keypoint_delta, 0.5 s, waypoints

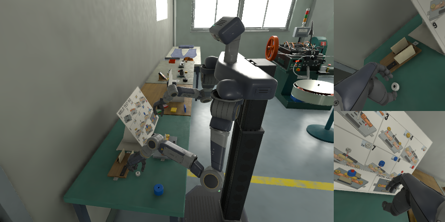R -72 692 1236, 0 100 0, -84 0 54, 31, tips 15 24 124, 23 70 126, 6 70 126, -10 40 66, -21 39 59. L -174 763 752, 0 100 0, 99 0 -15, 36, tips 15 -21 124, 24 -73 126, 7 -73 125, -10 -40 66, -21 -39 60. Base. Camera 805, -1 47 88, 100 2 0

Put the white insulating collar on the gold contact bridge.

R500500500t500501500i500500500m500500500r500500500l500500500 L499520499494500501506500499t500495500i500505500m500504500r500500500l500500500 B500500500
